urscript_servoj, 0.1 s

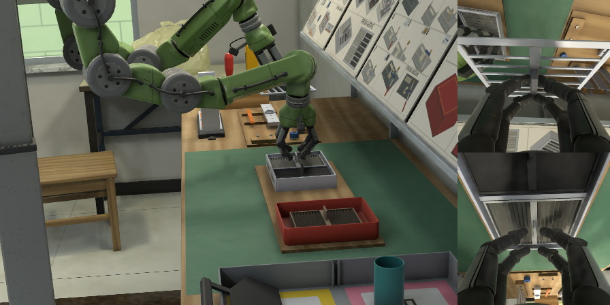R joints 0 10 49 43 157 120 -25, 595 -124 896, 6 30 -95, -97 24 1, 18, tips 18 -16 146, 18 18 146, -18 14 146, -18 -14 146. L joints -21 9 53 69 43 -134 -30, 609 23 1074, 44 -5 -89, 13 99 0, 5, tips 19 11 145, 18 -10 146, -18 -8 146, -18 8 146. Torso joints 748. Base. Camera -111 -1918 1482, 27 92 -29, 95 -29 -5
servoj([0.0025, 0.1681, 0.8523, 0.7525, 2.7336, 2.0983, -0.4285]) # right
rq_move(219) # right
set_thumb([0.018, -0.016, 0.146]) # right
set_index([0.018, 0.018, 0.146]) # right
set_middle([-0.018, 0.014, 0.146]) # right
set_ring([-0.018, -0.014, 0.146]) # right
servoj([-0.3696, 0.1605, 0.9326, 1.2114, 0.7557, -2.3452, -0.5181]) # left
rq_move(244) # left
set_thumb([0.019, 0.011, 0.145]) # left
set_index([0.018, -0.010, 0.146]) # left
set_middle([-0.018, -0.008, 0.146]) # left
set_ring([-0.018, 0.008, 0.146]) # left
set_torso([0.748])
set_base([0.000, 0.000, 0.0000])

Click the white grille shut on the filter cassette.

rq_move(215) # right
set_thumb([0.018, -0.018, 0.146]) # right
set_middle([-0.018, 0.018, 0.146]) # right
set_ring([-0.018, -0.018, 0.146]) # right
rq_move(255) # left
set_thumb([0.019, -0.013, 0.131]) # left
set_index([0.019, 0.026, 0.121]) # left
set_middle([-0.017, 0.018, 0.131]) # left
set_ring([-0.017, -0.017, 0.132]) # left
set_base([0.000, 0.000, 0.0001])
